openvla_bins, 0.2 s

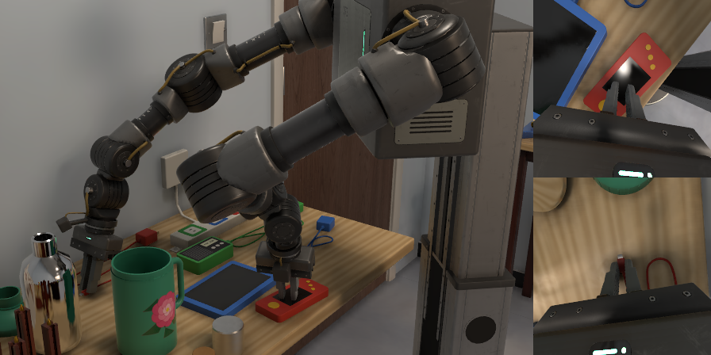R -383 233 1584, -20 97 9, -79 -22 57, 12. L 45 239 1529, 7 78 62, 97 9 -23, 14. Base. Camera 811, 0 -93 -36

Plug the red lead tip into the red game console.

131 119 124 128 128 128 0 128 128 128 128 128 128 33 128 128 128
